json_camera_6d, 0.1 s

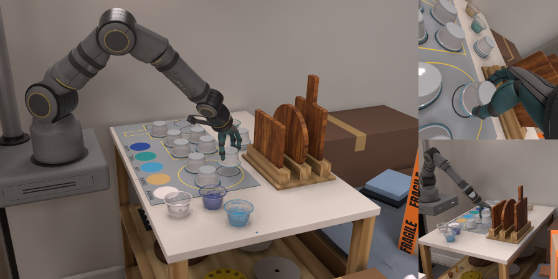R 61 41 1336, 4 93 35, 59 -31 75, 52, tips 12 6 105, 20 71 105, 5 71 106. Base. Camera 616, 0 -92 -38
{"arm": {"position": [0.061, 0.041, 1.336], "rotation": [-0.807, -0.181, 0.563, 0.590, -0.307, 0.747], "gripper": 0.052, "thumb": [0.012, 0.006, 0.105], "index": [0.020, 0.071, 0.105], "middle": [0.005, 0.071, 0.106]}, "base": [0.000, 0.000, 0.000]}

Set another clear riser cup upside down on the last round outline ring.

{"arm": {"position": [0.059, 0.067, 1.349], "rotation": [-0.807, -0.182, 0.561, 0.589, -0.308, 0.747], "gripper": 0.037, "thumb": [0.014, 0.015, 0.105], "index": [0.020, 0.066, 0.105], "middle": [0.005, 0.067, 0.105]}, "base": [0.000, 0.000, 0.000]}
